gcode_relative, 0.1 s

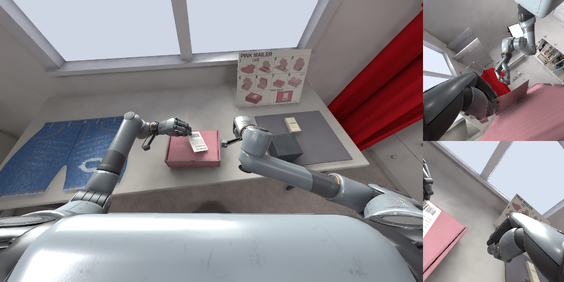R 474 -110 160, 21 0 -98, 98 2 21, 0, tips 16 40 123, 24 52 125, 6 50 124, -13 51 121. L 503 112 114, 5 -82 -57, -5 57 -82, 0, tips 17 -41 123, 24 -56 124, 6 -52 125, -14 -43 56. Base. Camera 118 0 668, 52 0 -85, 0 -100 0

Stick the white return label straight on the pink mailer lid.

T1 G91 G1 X0.0 Y0.0 Z0.0 A0.0 B0.0 C0.0 S0.4
T2 G91 G1 X-6.8 Y-0.1 Z-0.3
M100 (base) 7.0 0.0 0.0
